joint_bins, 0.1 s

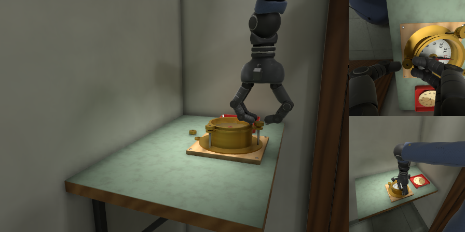R joints 127 28 -113 121 -70 25 140, 627 -74 84, 1 0 -100, 76 65 0, 22, tips 0 -24 158, 15 21 160, -15 20 160. Torso joints 450. Base. Camera 41 374 279, 92 -31 -23, -33 -94 -3

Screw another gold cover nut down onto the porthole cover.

129 128 126 128 130 128 90 43 128 127 128 128 128 128 128 129 128 129 128 128 128
